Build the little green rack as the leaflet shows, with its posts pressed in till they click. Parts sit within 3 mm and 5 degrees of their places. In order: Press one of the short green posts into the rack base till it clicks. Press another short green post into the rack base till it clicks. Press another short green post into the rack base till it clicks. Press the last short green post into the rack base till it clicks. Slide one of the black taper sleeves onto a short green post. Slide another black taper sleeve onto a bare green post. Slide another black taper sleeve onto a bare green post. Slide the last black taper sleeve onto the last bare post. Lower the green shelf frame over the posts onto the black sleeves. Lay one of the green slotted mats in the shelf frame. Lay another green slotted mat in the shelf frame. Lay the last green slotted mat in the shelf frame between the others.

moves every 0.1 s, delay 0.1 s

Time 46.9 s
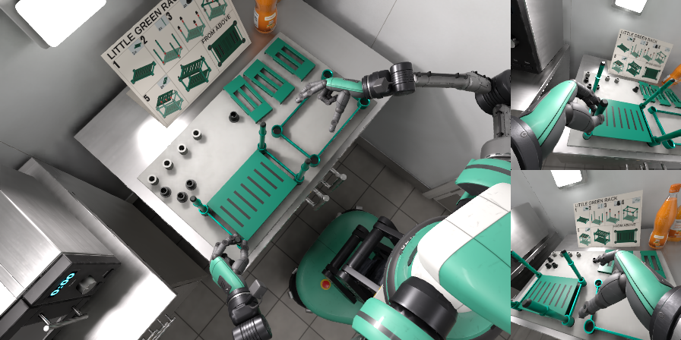C576 R539715343447567448429499571096t515488623i523606624m506606625r490540567l478539559e663713358 L488720258528565570594498465009t516467624i524443626m506443625r490457556l478458551e533754173

hold
L500505500
L500510500
L500512500501500500500
L500514500
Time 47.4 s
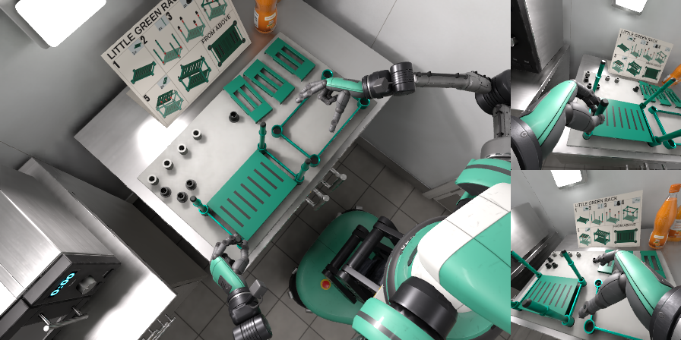C576 R539715343447567448429499571096t515488623i523606624m506606625r490540567l478539559e663713358 L488721258527565571594499465009t517467625i524443626m506443624r490457556l478458551e534755173

L500514500t499482494i497510496
hold
hold
hold
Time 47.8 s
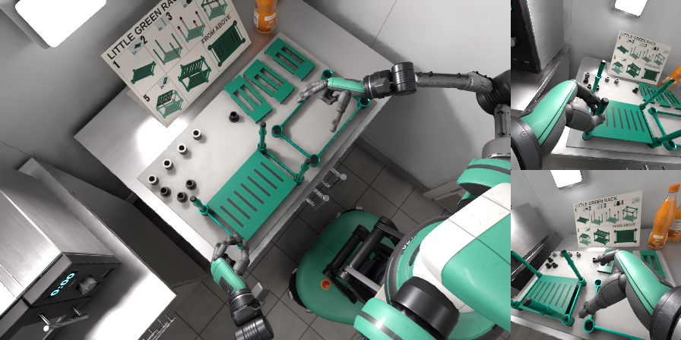C576 R540715343447567448429499571096t515488623i523606624m506606625r490540567l478539559e663713358 L488722258526564572594501465009t518467624i524442626m507443624r490457556l478458551e536757173

R498505506501500499500t500503501i500494501m500497500 L499512501t499487496i499509497m499506499
R499512513503499497500t500508501i500489501m500492500 L499510501t500496499i500503499m500502500
R501522524505498495500t500512501i500486501m500488500 L499507501t500501500i500499500m500499500
R502529532506498493500t500511500i501488500m500488500 L499503500t500501500i499499500
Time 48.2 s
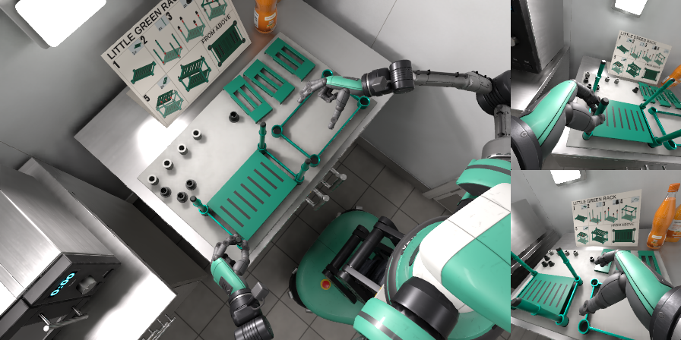C576 R540719347449570449429499570090t515494624i523596626m506601625r490540567l478539559e663714357 L488722258527564572594500465010t518467624i525442626m507442624r490457556l478458551e536756173

R503534538508498492500t500511500i501489500m500488500 L497497496t500502500i499498500m500498500
R503536540509498492500t500512500i500489500m500488500 L496489492t500502500i499498500m500497501
R504537540509498492500t500514500i500489500m500488500 L495477488t499505500i500493500m500493501r500501501l500501501
R505536540508498492500t500512500i500488500m500488500 L495468488t498502500i500496500m499496501r500501502
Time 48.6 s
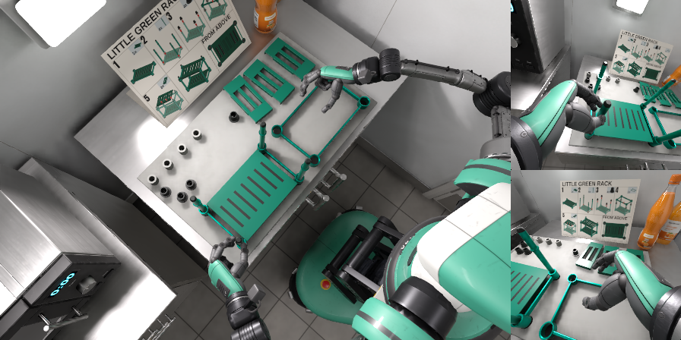C576 R541734363459580456426499567059t515509624i524581626m506585625r490540567l478539559e662715357 L487719256528565571594498465016t518470625i524439626m507440624r490457556l478459551e534755173

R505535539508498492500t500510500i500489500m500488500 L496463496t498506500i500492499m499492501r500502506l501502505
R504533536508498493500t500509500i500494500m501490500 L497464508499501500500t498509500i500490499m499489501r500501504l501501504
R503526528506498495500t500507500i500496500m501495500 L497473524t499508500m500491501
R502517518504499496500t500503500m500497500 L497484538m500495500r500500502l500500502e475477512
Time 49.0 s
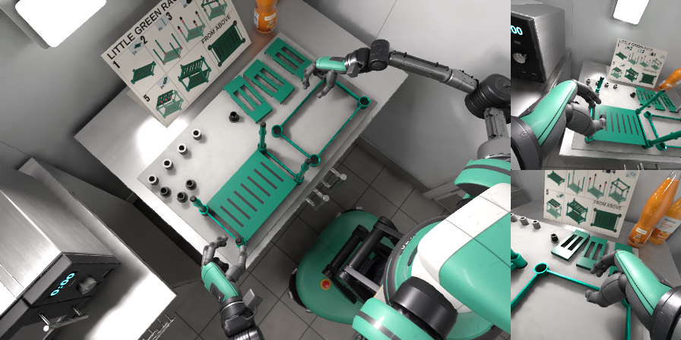C576 R543749379470588464424500565033t515522624i524570626m506570625r490540567l478539559e659719357 L485704256528565570593498464035t516478625i524428625m506428625r490459561l478461555e523745173

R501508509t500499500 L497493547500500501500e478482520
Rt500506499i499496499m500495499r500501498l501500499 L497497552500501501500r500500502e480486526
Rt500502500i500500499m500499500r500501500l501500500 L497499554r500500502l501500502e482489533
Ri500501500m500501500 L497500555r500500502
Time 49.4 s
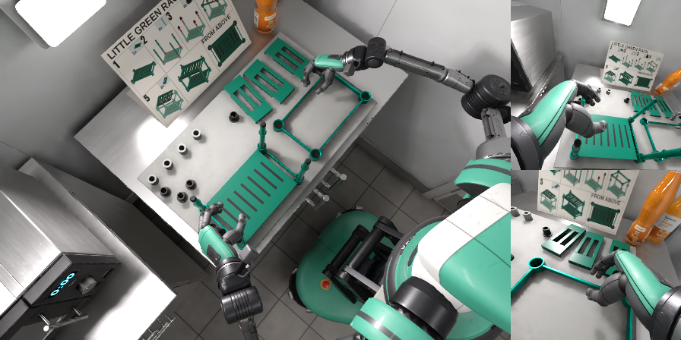C576 R544752383472590466423500564026t515526624i523566625m506567625r490540566l479539559e657720357 L483701276529567569593498463040t515481625i524425625m506426625r490459563l478461557e513736180

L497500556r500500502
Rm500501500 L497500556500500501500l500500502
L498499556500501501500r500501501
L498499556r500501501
